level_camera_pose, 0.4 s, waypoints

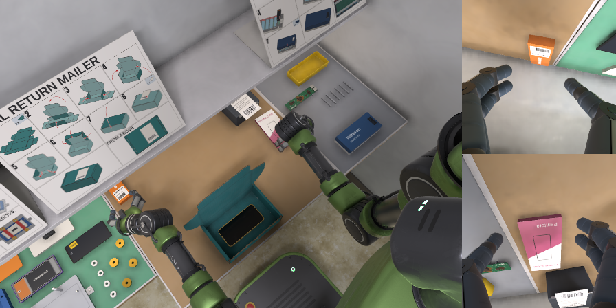R 179 1179 580, -11 98 13, -84 -2 -54, 96, tips 0 -57 146, 12 56 147, -12 56 147. L -404 1145 331, -44 64 63, -76 11 -64, 69, tips 0 43 146, 12 -43 147, -12 -43 147. Base. Camera 2052, -4 91 41, 100 4 0
R545795395489598513416498446096t500500500i500500500m500500500 L399786333456564563424511436069t500500500i500500500m500500500 B500500500

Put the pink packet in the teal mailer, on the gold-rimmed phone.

R545795394489598514416498446097 L400786332456564563424511436069i500501500 B554492500
